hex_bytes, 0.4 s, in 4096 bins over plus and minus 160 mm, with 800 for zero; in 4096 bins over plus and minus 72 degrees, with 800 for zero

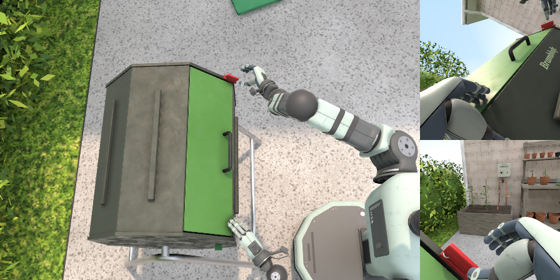R -10 1343 744, -77 58 25, 19 -17 97, 40, tips 13 13 104, 18 65 105, 4 65 105, -11 66 102. L -40 1415 176, -56 62 55, 34 78 -53, 81, tips 13 10 103, 18 -90 104, 3 -90 105, -10 -92 101. Camera 2286, -9 94 34, 99 10 0

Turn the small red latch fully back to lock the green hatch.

7DC7CC8D4800800800A0F8008388007FF7BE80080B7C77FE8007C48008008008008008008000008008008008008008008008008007F6812800
